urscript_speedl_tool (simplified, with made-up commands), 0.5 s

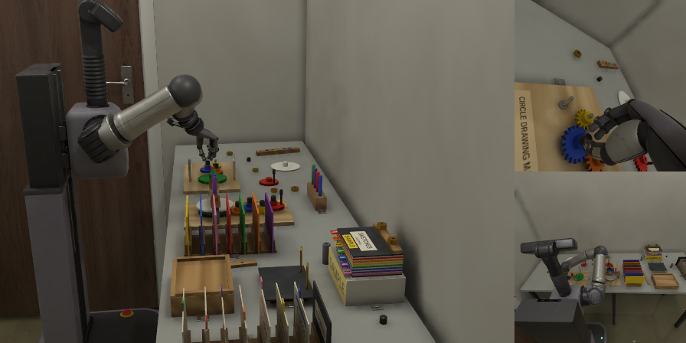R -176 589 2027, 0 100 0, 80 0 60, 10, tips 13 27 104, 20 51 106, 5 50 106, -8 34 55. Base. Camera 655, 0 30 95, 100 1 0

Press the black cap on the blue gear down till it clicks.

speedl(in_tool([0.000, 0.000, 0.019, 0.00, 0.00, 0.00]), a=5)
rq_move(255)
set_thumb([0.001, 0.014, -0.004])
set_index([-0.002, -0.010, -0.003])
set_middle([0.000, -0.008, -0.004])
set_ring([0.000, 0.000, 0.000])
set_base([0.000, 0.000, 0.000])
